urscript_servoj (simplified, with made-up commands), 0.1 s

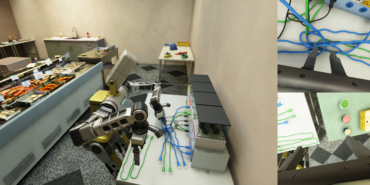R joints 165 69 -138 87 -69 115 -168, 350 -460 362, 0 0 -100, 0 -100 0, 110. L joints 82 36 -88 124 -122 92 92, 418 102 111, 42 4 -91, 9 -100 0, 32. Torso joints 378. Base. Camera 475 -956 911, -22 87 -45, 97 24 -2
right: servoj([2.8776, 1.2113, -2.4069, 1.5229, -1.2084, 2.0130, -2.9287])
right: rq_move(0)
left: servoj([1.4234, 0.6315, -1.5349, 2.1661, -2.1347, 1.6109, 1.6056])
left: rq_move(181)
set_torso([0.378])
set_base([0.000, 0.000, 0.0000])

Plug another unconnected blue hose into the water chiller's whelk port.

right: servoj([2.8782, 1.2129, -2.4074, 1.5255, -1.2099, 2.0123, -2.9277])
left: servoj([1.4295, 0.8296, -1.5253, 2.2667, -2.0438, 1.5731, 1.5372])
set_base([0.000, 0.000, 0.0001])
